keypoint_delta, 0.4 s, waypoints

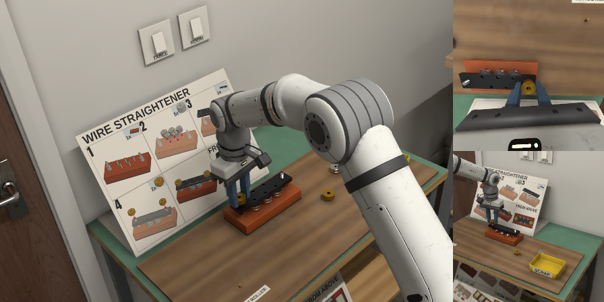R -43 737 868, 0 100 0, -68 0 -73, 29. Camera 825, -6 57 82, 100 10 0

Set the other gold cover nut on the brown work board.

R500499499462500505539501499
